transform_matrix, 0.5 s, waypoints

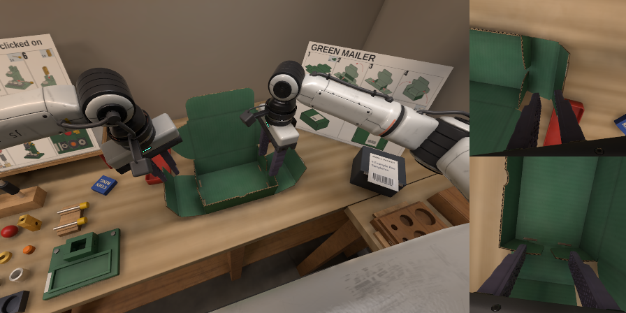R 464 -222 81, 1 2 -100, 100 2 1, 68. L 464 55 137, 18 -9 -98, -27 95 -14, 23. Base. Head -17 51. Camera 140 -21 553, 61 -18 -77, -29 -96 0
right matrix: -0.017 1.000 0.006 0.464 1.000 0.017 0.015 -0.222 0.015 0.006 -1.000 0.081; gripper: 0.068
left matrix: -0.944 -0.273 0.184 0.464 -0.293 0.952 -0.091 0.055 -0.150 -0.140 -0.979 0.137; gripper: 0.023
base: 0.000 0.000 0.000
head: -0.293 0.886

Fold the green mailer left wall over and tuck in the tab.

right matrix: -0.017 1.000 -0.014 0.464 1.000 0.017 0.015 -0.224 0.015 -0.014 -1.000 0.065; gripper: 0.070
left matrix: -0.860 -0.499 0.109 0.444 -0.511 0.842 -0.176 0.140 -0.004 -0.207 -0.978 0.105; gripper: 0.048
head: -0.294 0.886
